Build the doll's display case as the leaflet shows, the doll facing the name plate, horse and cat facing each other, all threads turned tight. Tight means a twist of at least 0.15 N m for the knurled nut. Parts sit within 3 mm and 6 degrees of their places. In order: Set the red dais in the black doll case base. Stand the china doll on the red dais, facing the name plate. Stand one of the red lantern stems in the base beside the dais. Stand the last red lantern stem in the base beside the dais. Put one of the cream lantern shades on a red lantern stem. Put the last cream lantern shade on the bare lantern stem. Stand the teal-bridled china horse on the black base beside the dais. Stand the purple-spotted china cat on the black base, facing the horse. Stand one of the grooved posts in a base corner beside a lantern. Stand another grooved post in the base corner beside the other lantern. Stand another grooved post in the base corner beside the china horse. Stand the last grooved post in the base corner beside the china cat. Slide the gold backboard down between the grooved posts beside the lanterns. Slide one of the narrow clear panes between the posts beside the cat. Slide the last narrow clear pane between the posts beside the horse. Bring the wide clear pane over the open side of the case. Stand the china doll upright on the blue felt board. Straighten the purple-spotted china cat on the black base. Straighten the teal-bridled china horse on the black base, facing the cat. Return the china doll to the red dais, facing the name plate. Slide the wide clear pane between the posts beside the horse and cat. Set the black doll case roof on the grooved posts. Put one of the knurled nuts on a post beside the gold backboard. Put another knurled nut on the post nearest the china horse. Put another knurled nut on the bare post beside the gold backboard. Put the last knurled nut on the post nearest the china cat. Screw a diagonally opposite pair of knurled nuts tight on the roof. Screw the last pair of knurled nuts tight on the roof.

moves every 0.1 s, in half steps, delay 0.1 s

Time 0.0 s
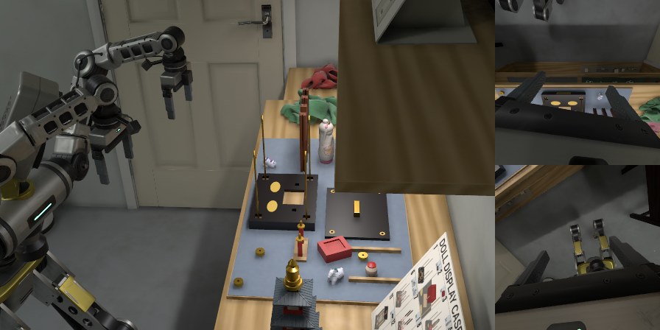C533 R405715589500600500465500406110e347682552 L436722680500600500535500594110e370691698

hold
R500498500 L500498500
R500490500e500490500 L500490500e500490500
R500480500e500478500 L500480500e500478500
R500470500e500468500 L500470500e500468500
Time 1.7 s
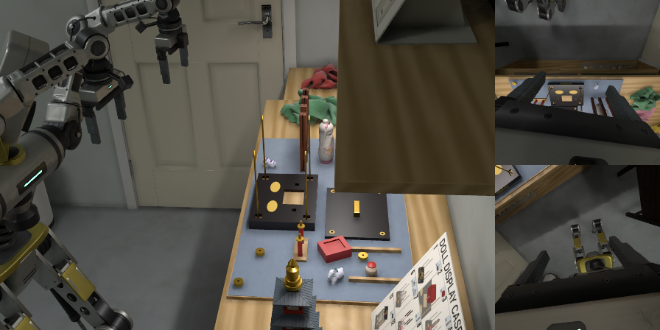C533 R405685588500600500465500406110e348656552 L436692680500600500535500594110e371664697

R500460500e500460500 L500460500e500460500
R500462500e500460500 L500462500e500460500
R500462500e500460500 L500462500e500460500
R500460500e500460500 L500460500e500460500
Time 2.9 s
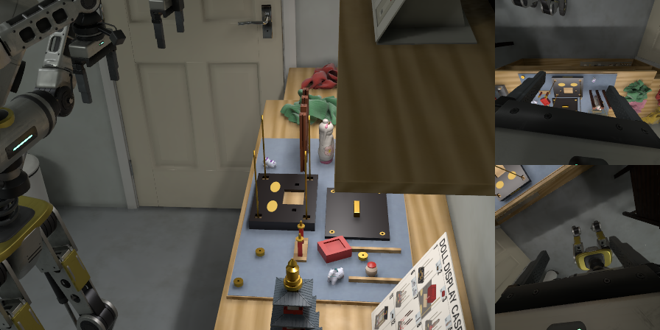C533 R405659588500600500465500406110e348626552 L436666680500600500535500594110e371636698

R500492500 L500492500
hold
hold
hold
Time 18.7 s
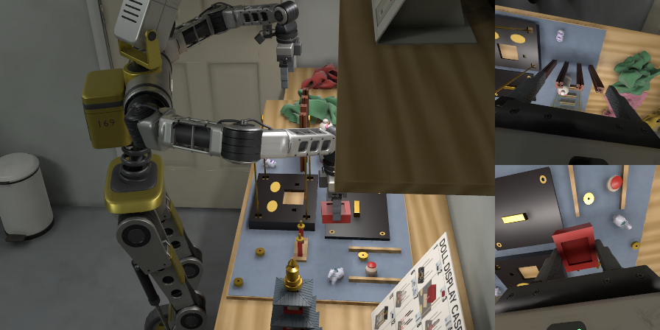C533 R542760597500600500490500400060e485682559 L518723723500600500521500598110e464686767

R508444562500538500500
R505448570500536500500
R500454581500536500500
R491460590500536500500e519470556
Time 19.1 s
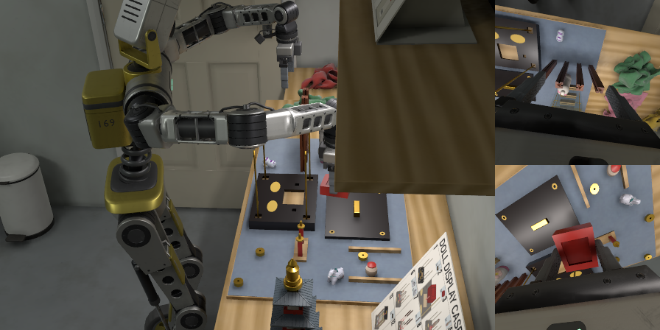C533 R544747611500600500463500407060e489676566 L518723723500600500521500598110e464686767

R479470591500536500500e515470555
R469482587502538500500e512478547
R463494575502538500500
R461504559500538500500
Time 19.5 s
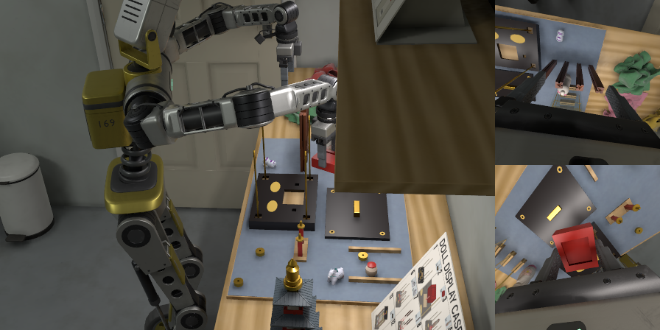C533 R539741630500600500438500421060e492670578 L518723723500600500521500598110e464686767

R461512545500536500500
R464516535502536500500
R467518526502538500500
R471520522500538502500
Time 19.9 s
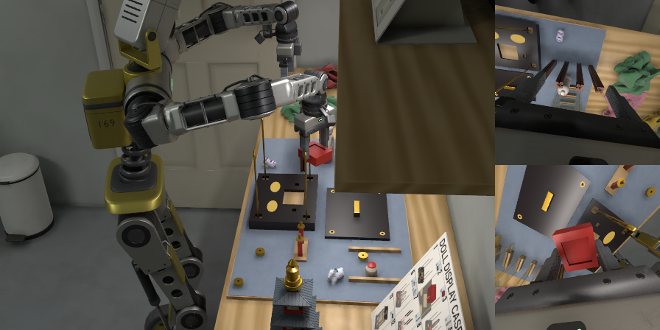C533 R531743641501600500419500442060e493668583 L518723723500600500521500598110e464686767

R474520517500538502500
R474522515500536500500
R473524513500536500500e502494514
R475526513500538500500
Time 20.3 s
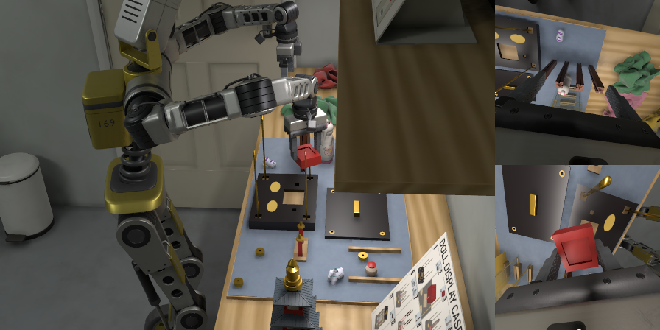C533 R524748646500600500404500471060e494667586 L518723723500600500521500598110e464686767

R477530513500538500500
R477536511500536500500
R479542509500534500500
R481552506500532500500
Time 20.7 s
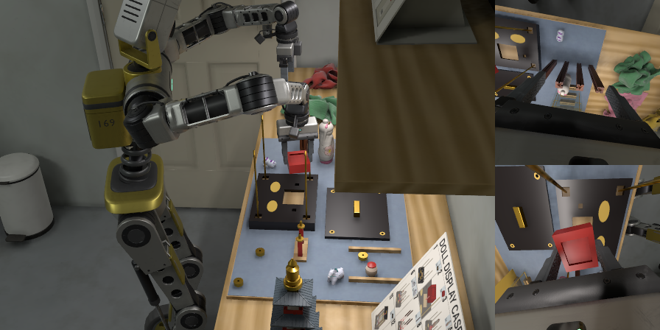C533 R519756649500600500400500499060e495669589 L518723723500600500521500598110e464686767

R487574506500522500500
R494592503500510500500e518562514
R498588500500504500500e515566508
R500570500e508554503
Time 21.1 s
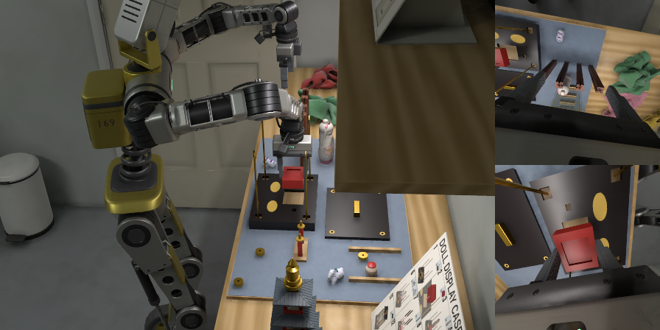C533 R517770649500600499401500512060e497676592 L518723723500600500521500598110e464686767

R500538500e504534501
hold
hold
R500498500
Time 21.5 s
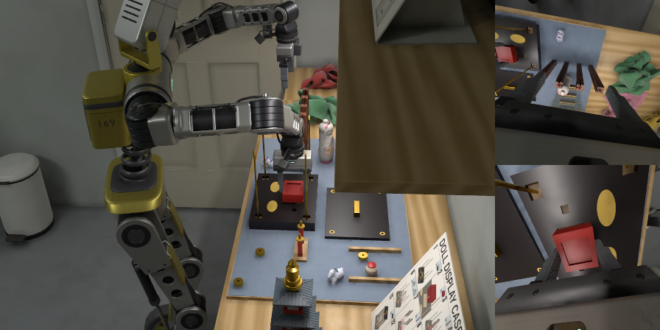C533 R517780649500600500401500513060e499684593 L518723723500600500521500598110e464686767

R500500500
R500510500
R500520500
R500514500
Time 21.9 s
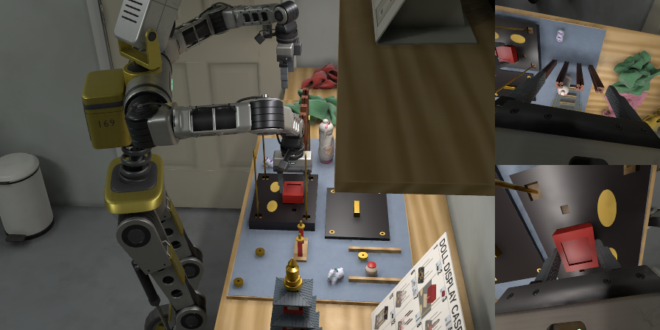C533 R517782649500600499401500513060e499685593 L518723723500600500521500598110e464686767

hold
hold
R500506500
R500510500
R500508500
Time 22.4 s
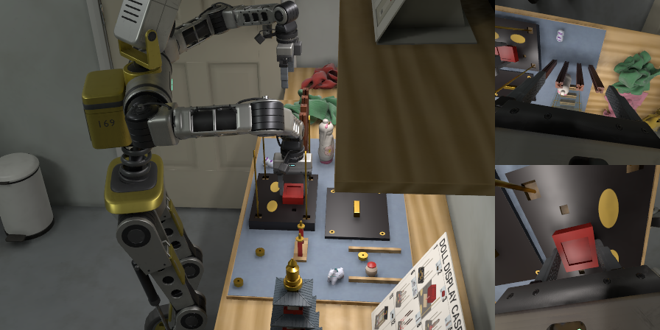C533 R517783649500600500401500513060e499686594 L518723723500600500521500598110e464686767

hold
hold
R500502500500500500511
hold
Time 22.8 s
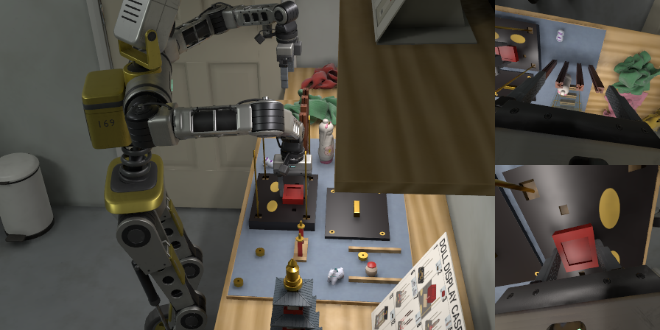C533 R517784649500600500401500513062e499687594 L518723723500600500521500598110e464686767

hold
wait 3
R500466500 L521512491500504500500
R500430500 L542524483500508500491
R502408500 L558534477500510502500
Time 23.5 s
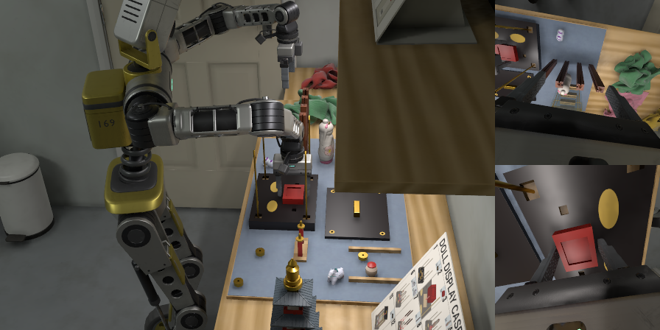C533 R516781649500600499401500513071e499685593 L520724722500600500522500597110e465686766

R500400498 L565540474500512500485
R497400490 L567546471500512500500
R491408479502500500500e477444463 L565552470500512500486
R483426458 L561560470500516498500
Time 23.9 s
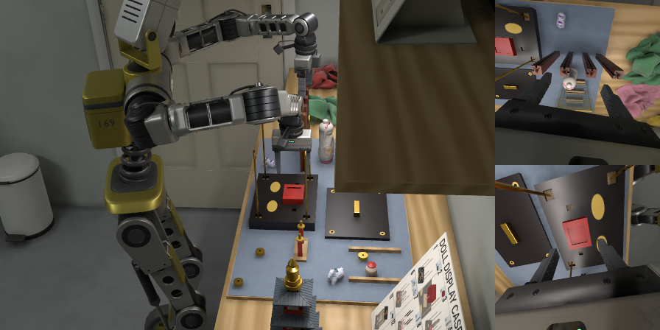C533 R516760649500600500401500513071e496673587 L533732717499600500531500595090e474690755

R476444437502500500500 L553564471500518498500
R468462419504500501500 L542560479500516498500e525518455
R462478408504500501500 L530548484500514498500
R457492403502500500500 L517526492500508498500
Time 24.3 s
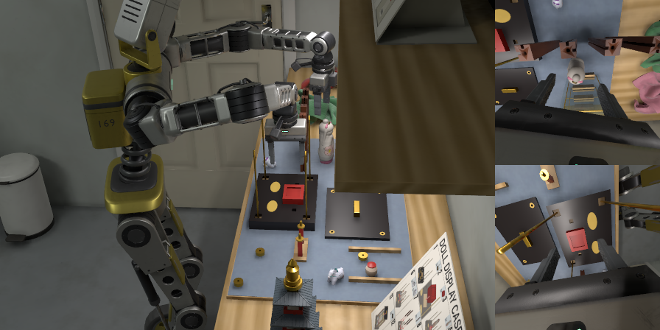C533 R511747635501600502401500513071e488665571 L545746711499600500542500591076e481694744

R455500401502500500500
R455504403e425546399
R454506403e417566404
R454508403e407562415 L500500500
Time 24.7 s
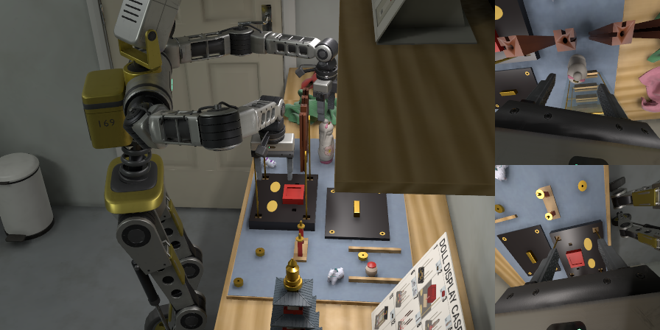C533 R501746614501600505401500513071e472670548 L547749710500600500545500589076e482696741

R452506405e396562428
R448504406496500501500e385568438
R446502404494500501500
R446498404492500503500
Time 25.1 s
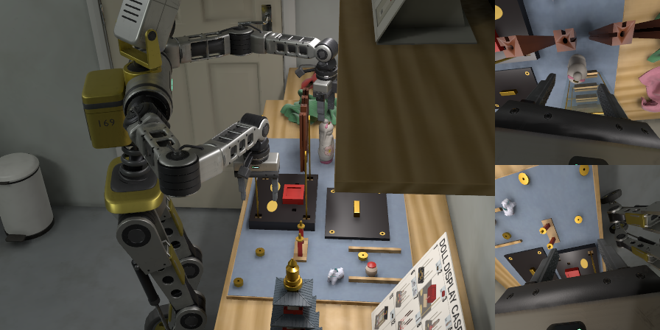C533 R489747590501600504401501513071e442689529 L547749710500600500545500589076e482696741

R446494404492502503500
R448490404492500501500
R450484404490500501500
R460474404490500503500e417522512
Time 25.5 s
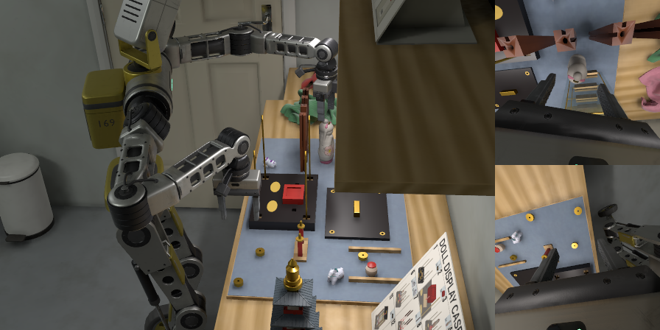C533 R478746572501600500401501513071e422701528 L547749710500600500545500589076e482696741

R474466407492500503500e437494510
R498456420e470470502
R524448432e507456493
R554442449500500500500e545450486
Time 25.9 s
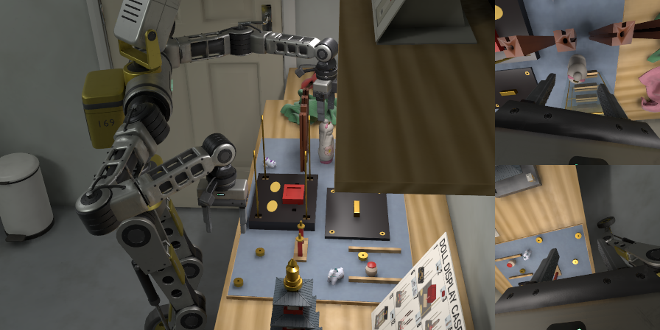C533 R473737551500600495401500513071e408699529 L547749710500600500545500589076e482696741

R572440463504500499500e567460486
R572448477506500499500
R559460487506500499500
R534478496
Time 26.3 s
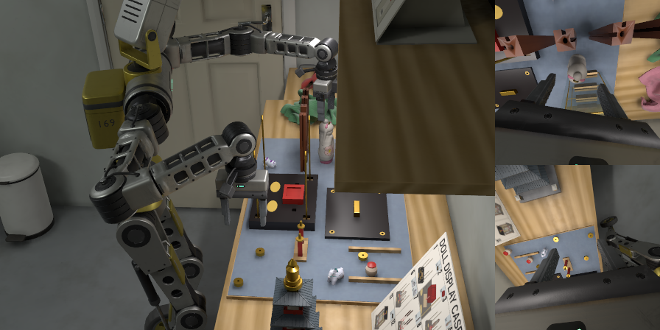C533 R486726544500600499401500513071e419693527 L547749710500600500545500589076e482696741

R512492498
hold
hold
L500522500500506500500
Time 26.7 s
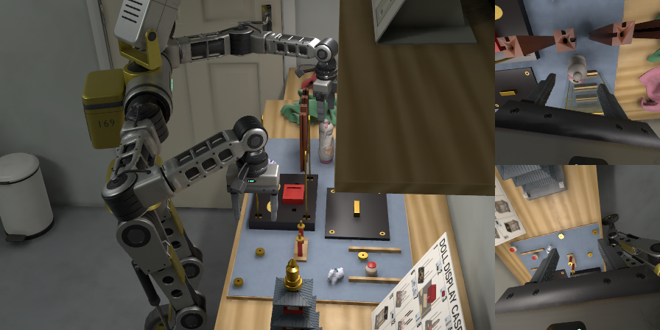C533 R490723543500600500401500513071e424692527 L547749710500600500545500589076e482696741

L500544500500510500500
L500550500500508500500
L500548498
L500548498
